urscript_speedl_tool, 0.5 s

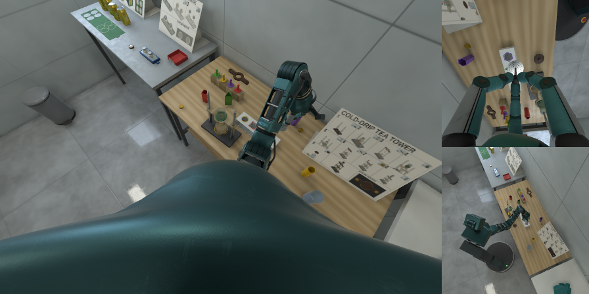R 275 567 395, 0 100 0, -100 0 -8, 9, tips 0 -13 152, 11 6 152, -11 6 152. Base. Camera 882, 0 90 43, 100 0 0

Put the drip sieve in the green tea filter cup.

speedl(in_tool([-0.169, 0.157, -0.019, 0.01, 0.01, -0.48]), a=5)
rq_move(255)
set_thumb([0.000, 0.000, 0.000])
set_index([0.000, 0.000, 0.000])
set_middle([0.000, -0.002, 0.000])
set_base([0.000, 0.000, 0.000])
